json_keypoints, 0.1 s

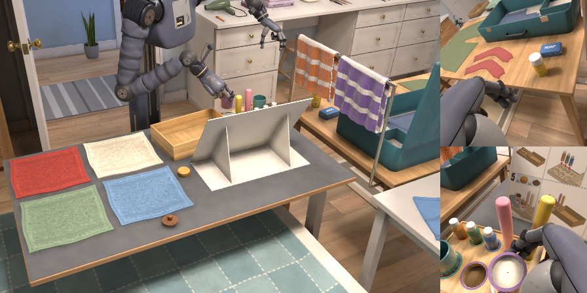R 400 -92 151, 15 59 -79, 92 -38 -11, 45, tips 14 17 124, 24 76 125, 7 77 125, -11 43 56, -22 42 51. L 399 352 223, 8 -16 -98, -98 -18 -5, 78, tips 15 0 124, 24 -93 126, 6 -93 125, -10 -40 66, -21 -39 59. Base. Camera 1239 -1654 1004, -41 74 -53, 87 50 3
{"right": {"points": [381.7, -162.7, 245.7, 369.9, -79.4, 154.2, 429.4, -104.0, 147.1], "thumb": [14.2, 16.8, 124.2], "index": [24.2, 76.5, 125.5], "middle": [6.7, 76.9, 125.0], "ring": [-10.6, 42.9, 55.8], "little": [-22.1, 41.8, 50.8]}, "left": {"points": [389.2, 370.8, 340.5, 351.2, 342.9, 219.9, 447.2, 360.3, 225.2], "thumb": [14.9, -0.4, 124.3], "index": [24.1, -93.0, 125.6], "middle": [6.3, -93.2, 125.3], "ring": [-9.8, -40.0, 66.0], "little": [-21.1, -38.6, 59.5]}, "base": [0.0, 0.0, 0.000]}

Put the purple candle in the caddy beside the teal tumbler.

{"right": {"points": [389.6, -136.0, 245.3, 388.2, -55.1, 153.2, 433.4, -75.6, 148.0], "thumb": [18.1, 48.8, 115.2], "index": [22.1, 58.9, 121.6], "middle": [6.3, 60.8, 120.0], "ring": [-10.3, 42.8, 56.1], "little": [-21.7, 41.8, 50.7]}, "left": {"points": [389.1, 370.3, 340.7, 351.1, 342.4, 220.0, 447.2, 359.7, 225.4], "thumb": [15.0, -0.5, 124.3], "index": [24.1, -93.1, 125.6], "middle": [6.2, -93.4, 125.3], "ring": [-9.8, -39.9, 66.0], "little": [-20.8, -38.6, 59.5]}}
